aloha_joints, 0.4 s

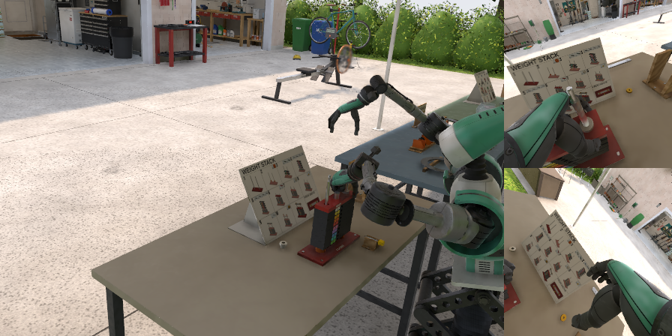R joints 131 52 -83 90 91 -88 29, 558 -227 383, 1 0 -100, 98 18 1, 81, tips 15 -1 124, 21 94 125, 4 95 125, -13 95 122, -28 95 107. L joints 122 39 -99 116 78 -52 80, 482 -48 201, -10 -39 -91, -97 26 0, 51, tips 15 -14 124, 24 -79 125, 6 -79 125, -10 -40 60, -21 -40 55. Torso joints 187. Base. Camera 176 1552 907, 37 -85 -37, -91 -42 5
[2.128, 0.673, -1.720, 2.032, 1.365, -0.913, 1.392, 0.53, 0.015, -0.014, 0.124, 0.024, -0.079, 0.125, 0.006, -0.079, 0.125, -0.010, -0.040, 0.060, -0.021, -0.040, 0.055, 2.293, 0.914, -1.443, 1.571, 1.580, -1.540, 0.505, 0.84, 0.015, -0.001, 0.124, 0.021, 0.094, 0.125, 0.004, 0.095, 0.125, -0.013, 0.095, 0.122, -0.028, 0.095, 0.107, 0.187, 0.000, 0.000, 0.000]

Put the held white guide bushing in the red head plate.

[2.127, 0.664, -1.716, 2.015, 1.384, -0.917, 1.367, 0.37, 0.016, -0.035, 0.121, 0.023, -0.069, 0.124, 0.006, -0.069, 0.123, -0.009, -0.040, 0.057, -0.021, -0.040, 0.053, 2.293, 0.914, -1.443, 1.571, 1.580, -1.540, 0.505, 0.84, 0.015, -0.001, 0.124, 0.021, 0.095, 0.125, 0.004, 0.095, 0.125, -0.012, 0.095, 0.122, -0.028, 0.096, 0.106, 0.187, 0.000, 0.000, 0.000]
